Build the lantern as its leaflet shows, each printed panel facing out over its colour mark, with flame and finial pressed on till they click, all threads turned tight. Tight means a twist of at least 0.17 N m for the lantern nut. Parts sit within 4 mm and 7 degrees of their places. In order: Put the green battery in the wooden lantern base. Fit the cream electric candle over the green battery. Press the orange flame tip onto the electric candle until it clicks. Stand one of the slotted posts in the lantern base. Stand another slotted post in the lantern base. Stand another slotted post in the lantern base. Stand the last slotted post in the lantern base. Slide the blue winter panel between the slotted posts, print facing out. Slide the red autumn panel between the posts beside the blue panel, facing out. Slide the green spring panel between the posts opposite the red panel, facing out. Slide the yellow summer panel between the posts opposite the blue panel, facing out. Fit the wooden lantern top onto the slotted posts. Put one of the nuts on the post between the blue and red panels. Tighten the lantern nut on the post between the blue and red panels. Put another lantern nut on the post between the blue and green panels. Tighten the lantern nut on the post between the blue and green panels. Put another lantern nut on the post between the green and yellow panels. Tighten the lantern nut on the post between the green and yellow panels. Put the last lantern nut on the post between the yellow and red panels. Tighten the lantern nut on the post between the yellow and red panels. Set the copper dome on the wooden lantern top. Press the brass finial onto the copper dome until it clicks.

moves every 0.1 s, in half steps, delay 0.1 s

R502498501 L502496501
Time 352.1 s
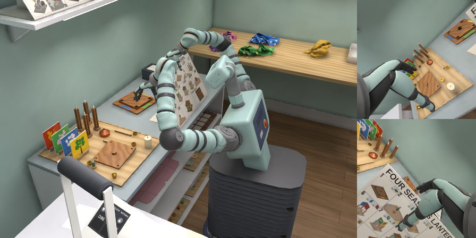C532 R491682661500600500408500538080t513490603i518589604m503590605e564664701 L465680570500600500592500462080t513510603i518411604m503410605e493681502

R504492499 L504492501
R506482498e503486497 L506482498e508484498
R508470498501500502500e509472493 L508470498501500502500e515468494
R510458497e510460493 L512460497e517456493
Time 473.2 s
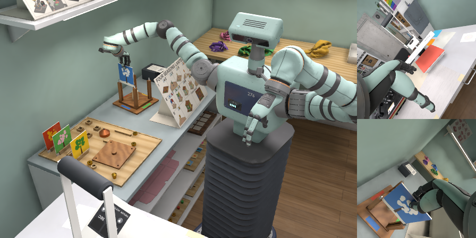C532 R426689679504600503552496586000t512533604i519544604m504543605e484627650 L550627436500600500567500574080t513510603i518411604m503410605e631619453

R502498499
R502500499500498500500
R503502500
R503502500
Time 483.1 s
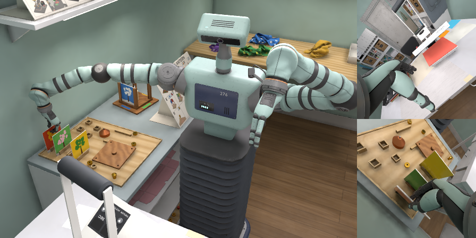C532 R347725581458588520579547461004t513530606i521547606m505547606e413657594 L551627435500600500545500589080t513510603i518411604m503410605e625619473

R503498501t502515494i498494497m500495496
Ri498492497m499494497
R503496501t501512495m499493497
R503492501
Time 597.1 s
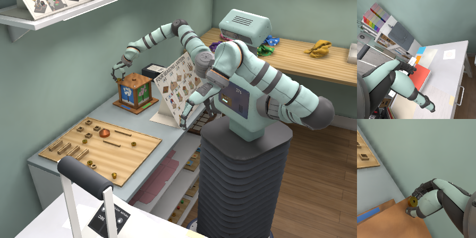C532 R414712687501600501402500522027t513520605i520559606m506560605e502634679 L511627452500600500584500555080t513510603i518411604m503410605e594619448

Rt500505500i500494500m500495500
Rt500499500i500494500m500495500
Ri500500499m500495500
Rt500507498i500497499m500499499
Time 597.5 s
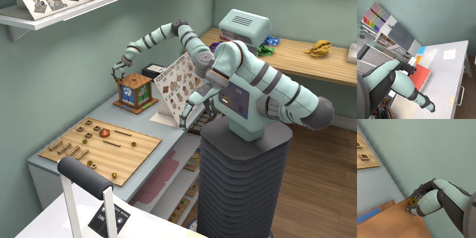C532 R414712687500600500402500522020t513522605i520555606m506555605e502634679 L511627452500600500584500555080t513510603i518411604m503410605e594619448

Rt501515496i499495498m500498498
Rt501517495i499493498m499497498
R504496498500522500500t501512497i499494498
R504496498498556499500
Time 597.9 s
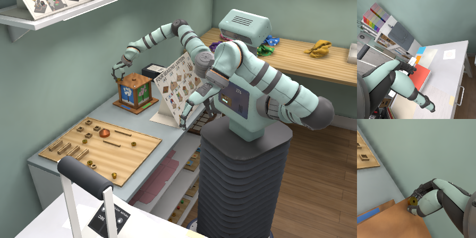C532 R414712687500600500402500522018t512524604i520554605m506555605e502634679 L511627452500600500584500555080t513510603i518411604m503410605e594619448

R503496500500580500500t503512497i499493498m500495498
R500496500503592500500t503513496i499492498m500494498
R500496500503600500500t503515496
R500496500502602501500i498491498
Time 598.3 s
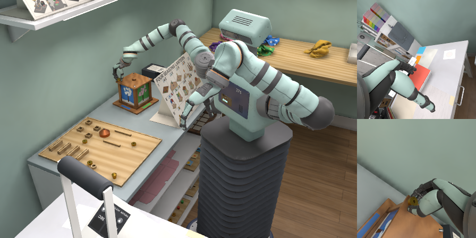C532 R414712687501600499427501569017t512524604i520554605m505555605e498634677 L511627452500600500584500555080t513510603i518411604m503410605e594619448

R501496498502602501500m500494498
R503496500501602498500t503515496
R504496498501602498500e423532445
R503496497501602498500
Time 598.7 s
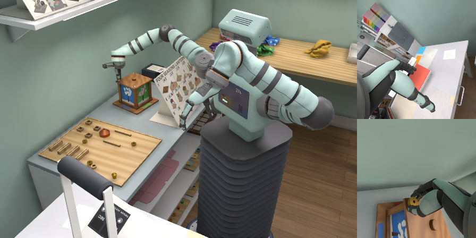C532 R414712688500600500496500600017t512524604i520554606m505555605e485639670 L511627452500600500584500555080t513510603i518411604m503410605e594619448

R501494496501588498500t502510497i499494498m500496498
R504496495500550500500t501502500i500499500m500499500
R503496497t500499500i500501500m500501500
Rt500498500i500502500m500501500
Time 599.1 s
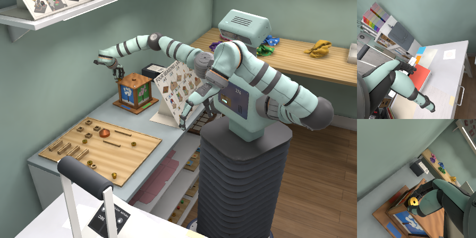C532 R413712687500600500553500585018t512524604i520553606m506555605e473646659 L510627452500600500584500555080t513510603i518411604m503410605e594619448

Rt500498500i500503500m500502500
Rt500498500i500503500m500502500
Rt500494500i500508500m500507500
Rt501494500m500506500
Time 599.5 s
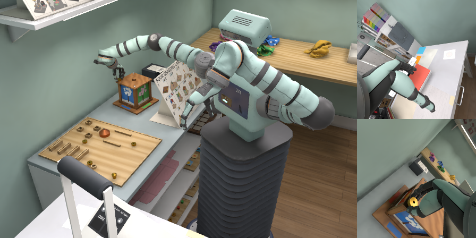C532 R414712687500600500554500584022t512522605i520556606m506557605e472646659 L511627452500600500584500555080t513510603i518411604m503410605e594619448

hold
hold
hold
hold
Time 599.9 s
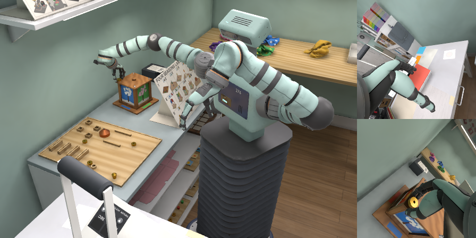C532 R413712687500600500553500585034t512516605i520563606m506563605e472646659 L511627452500600500584500555080t513510603i518411604m503410605e594619448

hold
hold
R503496500500458500500
R504496501500416500500
R507494501500400500500
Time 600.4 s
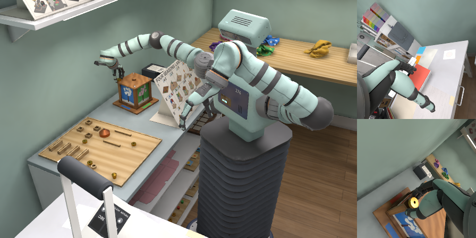C532 R413712687500600500534500594035t512516605i520563606m506563605e475644661 L510627452500600500584500555080t513510603i518411604m503410605e594619448

R507494501500400500500
R504496498499400502500
R503496500497398500500
R503496500498398499500
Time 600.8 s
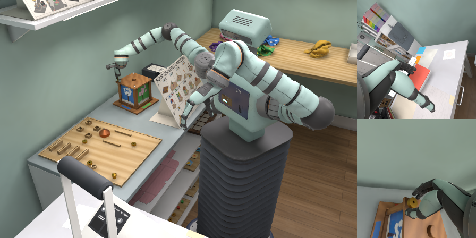C532 R414712687500600501459500591035t512516605i520563606m506563605e490637673 L511627452500600500584500555080t513510603i518411604m503410605e594619448

R503498500499402502500
R504498501497406500500e541494519
R506496502497412500500t500502500i500498500m500499500
R503494503497438503500t500506500i500494500m500495500
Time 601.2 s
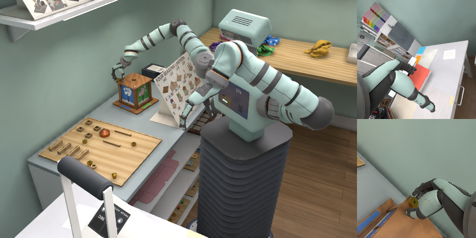C532 R414712687502600500408501540035t512516605i520563606m506563605e500634678 L511627452500600500584500555080t513510603i518411604m503410605e594619448

R502494504499474504500
Rt500506500i500494500m500495500
R503496500500500500500t500505500i500493500m500495500
Rt500505500i500494500m500495500
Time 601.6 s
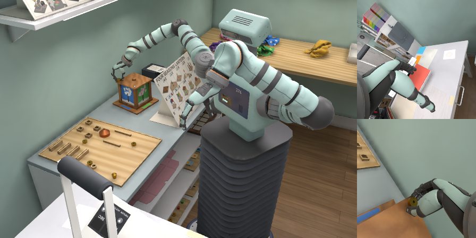C532 R414712687500600500402500522023t513522605i520557606m505558605e502634679 L511627452500600500584500555080t513510603i518411604m503410605e594619448

Rt500500499m500495500
Rt500499500i500499499m500494500
Rt500505499i499495499m500499499
Rt501513497i499494498m500498498
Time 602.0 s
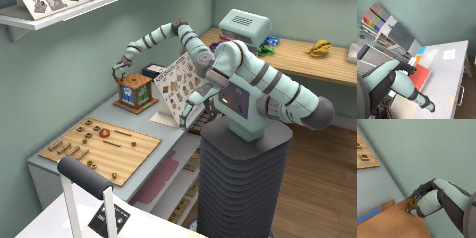C532 R414712687500600500402500522020t512521605i520554606m506553606e502634679 L511627452500600500584500555080t513510603i518411604m503410605e594619448

Rt502518495i499492498m500496497
R504496498500522500500t502514496i499493498m500496498
R504496498498556499500t502512497i499492498
R501496498500580500500t502513496i498491497m499495498
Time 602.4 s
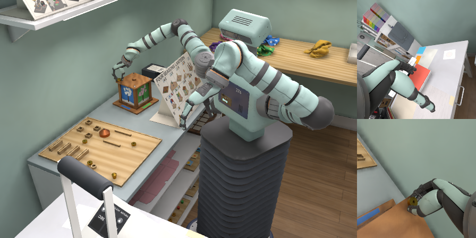C532 R414712687501600500406501534017t512524604i521553606m506554605e502634679 L511627452500600500584500555080t513510603i518411604m503410605e594619448

R500496500503592500500t503515496m499494498
R500496500503598500500t503516495i498490497
R500496500502602501500m500494498
R501496498502602501500
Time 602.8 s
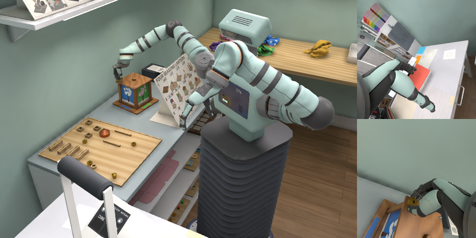C532 R414712687500600499450501586016t511524604i520553606m505553605e495635675 L511627452500600500584500555080t513510603i518411604m503410605e594619448

R501496498501602498500
R503496497501602498500e427532446
R503496497501602498500
R501494496501588498500t503510497i499493498m500496498
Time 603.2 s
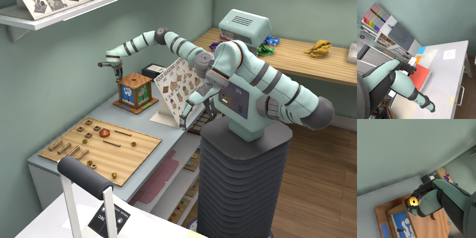C532 R414712688500600500524500597016t511524604i521553606m506553605e481641667 L511627452500600500584500555080t513510603i518411604m503410605e594619448

R502494494500550500500t501502500i500498500m500499500
R503496497500516500500t500499500i500501500m500501500
Rt500499500i500502500m500502500
Rt500499500i499502500m500502500
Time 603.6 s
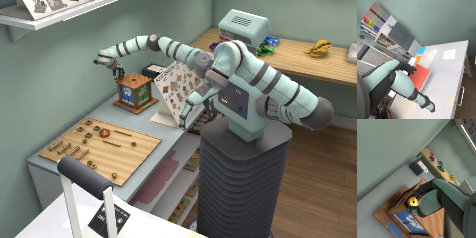C532 R413712687500600500554500584019t511522605i521554606m506555605e472646659 L511627452500600500584500555080t513510603i518411604m503410605e594619448

R504496498t500498500i500503500m500503500
Rt501494500i499508500m500506500
Rt501493500i500508499m500507500
Rt501495500
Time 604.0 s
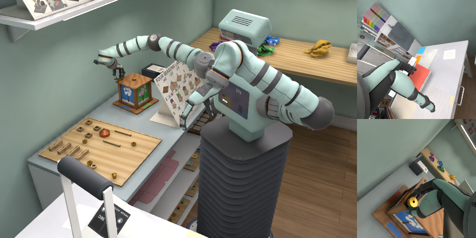C532 R414712687500600500554500584028t511519605i520560606m506559605e472646659 L511627452500600500584500555080t513510603i518411604m503410605e594619448

Rt501498500i500502499
hold
hold
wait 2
R503496500500458500500
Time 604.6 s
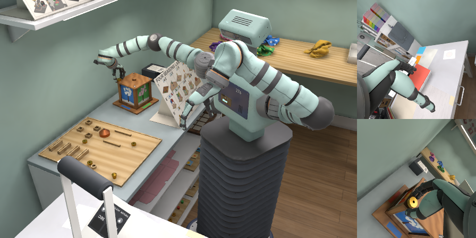C532 R414712687500600500554500584035t512516605i520563605m506563605e472646659 L511627452500600500584500555080t513510603i518411604m503410605e594619448

R503496503500414500500
R504494501500400500500
R506494500499400502500
R504494498499400502500
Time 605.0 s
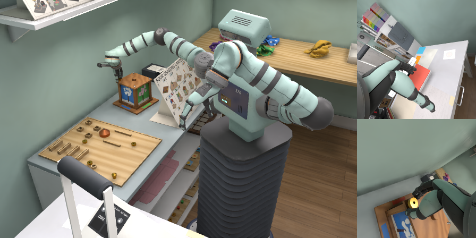C532 R413712687501600500515500599035t512516605i520563605m506563605e482640668 L511627452500600500584500555080t513510603i518411604m503410605e594619448

R503496497499400502500
R501496498497398500500
R503496500497400500500
R504496501499408502500
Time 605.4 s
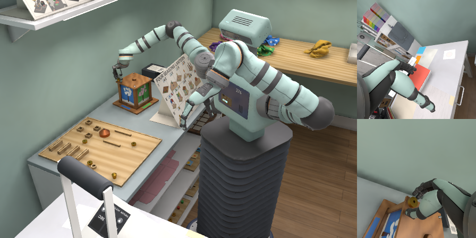C532 R414712687501600500435500576035t512516605i520563605m506563605e496635676 L511627452500600500584500555080t513510603i518411604m503410605e594619448

R504496501499414502500e527502515
R502494504499436502500t500506500i500496500m500495500
R500494503497472503500
R502494501499494502500t500506500i500496500m500495500
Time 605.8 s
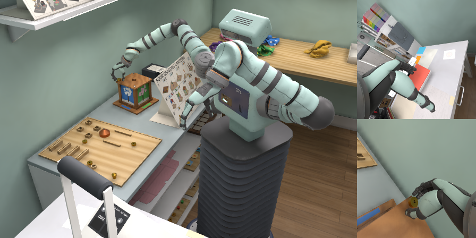C532 R414712687501600501403501524033t512516605i520563605m506562605e502634679 L511627452500600500584500555080t513510603i518411604m503410605e594619448

Rt500505500i500496500m500495500
Rt500505500i500496500m500495500
R503496500i500496500m500495500
Rt500499500i500496500m499500500
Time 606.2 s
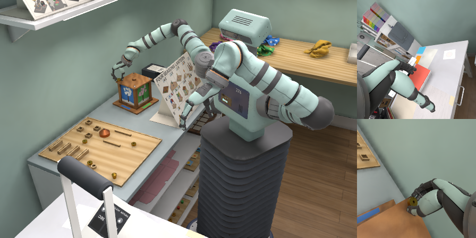C532 R414712687500600500402500522022t512523605i520558605m506557605e502634679 L511627452500600500584500555080t513510603i518411604m503410605e594619448

Ri500496500
Rt501505499i499500500m500497499
Rt501511497i499499499m500494498
Rt501512497i499499499
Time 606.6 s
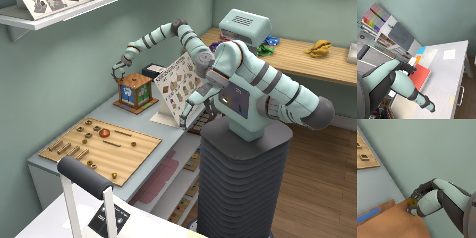C532 R414712687500600500402500522020t512522605i520554605m505556605e502634679 L511627452500600500584500555080t513510603i518411604m503410605e594619448

Rt501511497i499496499
R504496498500518500500t501511497i499495499m500494498
R504498498500550500500
R503496500500574500500t501512497m500493498
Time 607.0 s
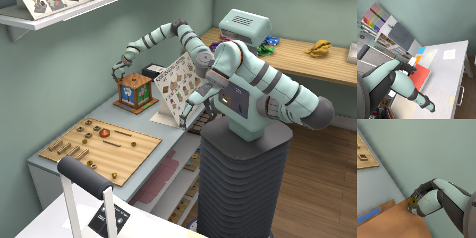C532 R414712687501600500404501527018t512525604i520555605m505555605e502634679 L511627452500600500584500555080t513510603i518411604m503410605e594619448

R500496500502590501500t502513496i499494498m500492497
R498496499502598501500t502515496i499493498
R500496500503600500500
R501496498501602498500
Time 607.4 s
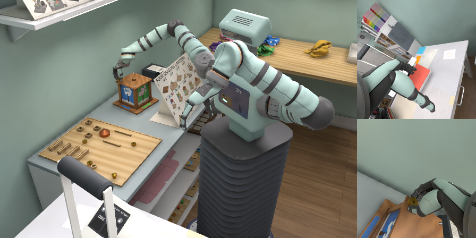C532 R414712687500600499439501579017t512525604i520555605m506555605e495634675 L511627452500600500584500555080t513510603i518411604m503410605e594619448

R501496498501602498500
R503496497501602498500
R503496497501602498500
R503496497501594498500t502511497i499495499m499494498e431538433
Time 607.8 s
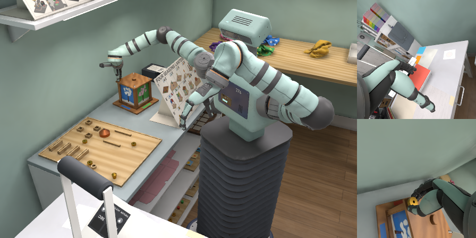C532 R413712687500600499511501599017t512525604i520555605m506555605e481641668 L511627452500600500584500555080t513510603i518411604m503410605e594619448

R504496495502558501500t501504499i500498499m500498499
R501494496502520501500t500499500i500501500m500501500
Rt500499500i500501500m501501500
Rt500498500i500502500m500502500
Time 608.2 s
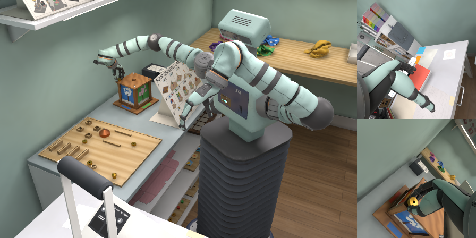C532 R413712687500600500553500585018t511524605i520555605m505555606e472646659 L511627452500600500584500555080t513510603i518411604m503410605e594619448

Rt500498500i500503500m500502500
Rt500493500i500506500m500506500
Rt501493500i500506500m500506500
Ri500504500
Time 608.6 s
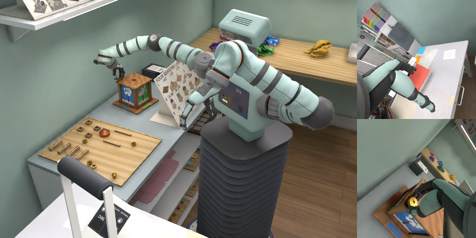C532 R413711687500600500554500584025t511521605i520559605m506559606e472646659 L511627452500600500584500555080t513510603i518411604m503410605e594619448

hold
hold
hold
hold
hold
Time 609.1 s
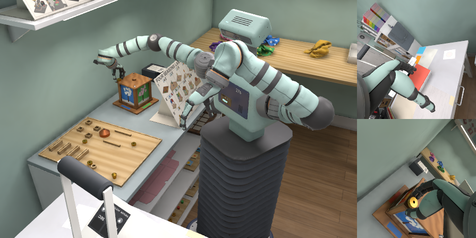C532 R413711687500600500554500584035t512516605i520563605m506563606e472646659 L511627452500600500584500555080t513510603i518411604m503410605e594619448

R503498500500458500500
R504498501500416500500
R506494500500402500500
R506494500499402502500
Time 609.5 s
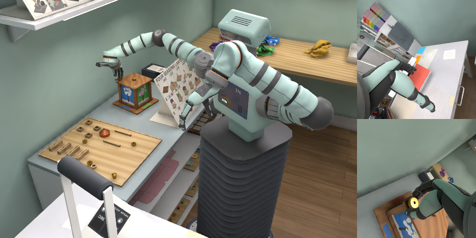C532 R413712687501600500516499599035t512516605i520563605m506563606e478642665 L511627452500600500584500555080t513510603i518411604m503410605e594619448

R506496500497402500500
R504496498497400500500
R501496498499400502500
R503496500499402502500
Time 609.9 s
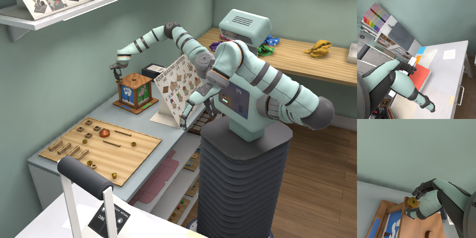C532 R414712687501600500444500583035t512516605i520563605m506563606e492636674 L511627452500600500584500555080t513510603i518411604m503410605e594619448

R506496500497406500500
R504496501497412500500t501502500m500498500e528500513
R502494504500440503500t501506500i500496501m500494500
R500494503500474503500
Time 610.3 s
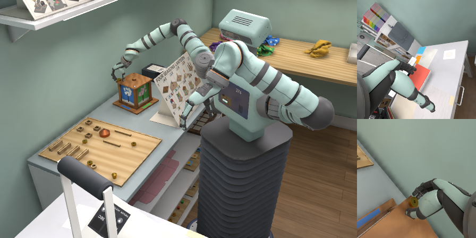C532 R414712687501600500405501530034t513516605i520563605m506562606e501633678 L511627452500600500584500555080t513510603i518411604m503410605e594619448

Rt500505500i500495500m500494500
Rt500505500i500493500m500494500
Ri500493500m500494500
Rt500504500i500494500m500494500
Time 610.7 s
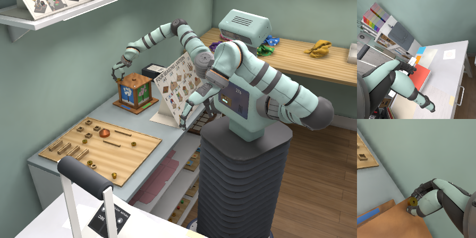C532 R414712687500600500403500524021t513522605i520556606m506555606e502634678 L511627452500600500584500555080t513510603i518411604m503410605e594619448

Rt500499500i500493500m500499499
Rt500504499i499497499m500497498
Rt500510497i499496498m500495497
R503498500500502500500t501515496i499496498m499493498
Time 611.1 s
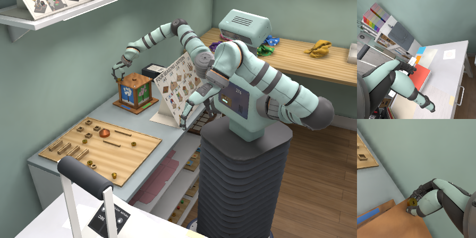C532 R414712687500600500403500524019t513521605i520552606m506553605e502634678 L511627452500600500584500555080t513510603i518411604m503410605e594619448

R504498498500526500500t501513496m499494498
R504496498500560500500t501512497
R503496500500584500500t501513496i499494498m500493497
R500496500502594501500t502514496i499493498m500492497
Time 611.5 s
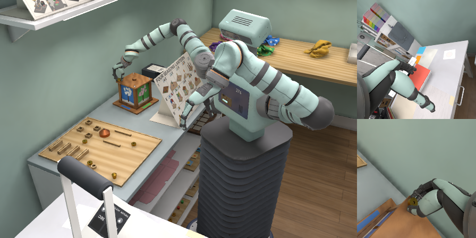C532 R414712687501600500411501545017t513523604i520552605m505554606e500633678 L511627452500600500584500555080t513510603i518411604m503410605e594619448

R498496499502598501500t502516496m500491497
R501496498502600501500i498493498
R501496498501600498500
R503496497501600498500t502516495
